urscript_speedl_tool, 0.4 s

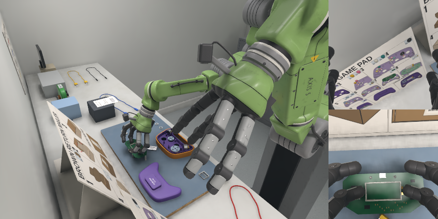R -133 566 657, -42 87 -26, -54 0 84, 51, tips 18 -34 133, 18 34 133, -18 34 133, -18 -34 133. L 45 221 252, -60 76 -26, -5 29 96, 126, tips 18 74 147, 18 -74 147, -18 -74 147, -18 74 147. Base. Camera 622, 0 51 86, 100 0 0

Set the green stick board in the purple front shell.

speedl(in_tool([-0.001, 0.000, 0.006, 0.00, 0.00, 0.00]), a=5) # right
rq_move(168) # right
set_thumb([0.000, 0.013, -0.007]) # right
set_index([0.000, -0.014, -0.005]) # right
set_middle([0.000, -0.014, -0.005]) # right
set_ring([0.000, 0.013, -0.006]) # right
speedl(in_tool([0.000, 0.000, -0.001, 0.00, 0.00, 0.00]), a=5) # left
rq_move(0) # left
set_thumb([0.000, 0.000, 0.000]) # left
set_index([0.000, 0.000, 0.000]) # left
set_middle([0.000, 0.000, 0.000]) # left
set_ring([0.000, 0.000, 0.000]) # left
set_base([0.000, 0.000, 0.000])
